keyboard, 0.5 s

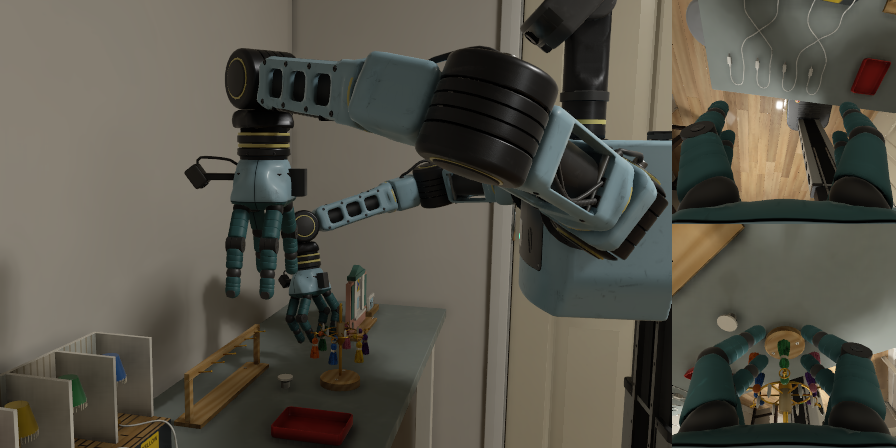R -36 401 1344, 15 98 -15, 72 0 70, 36, tips 19 -27 131, 19 26 131, -19 27 130, -19 -26 130. L -81 159 769, 0 100 0, 14 0 99, 112, tips 19 66 131, 19 -66 131, -19 -66 131, -19 66 131. Base. Camera 1290, 0 13 99, 100 -1 0

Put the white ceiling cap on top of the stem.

R> a16 r3 w9 q3 z4 middle 0 -2 2 ring 0 2 2
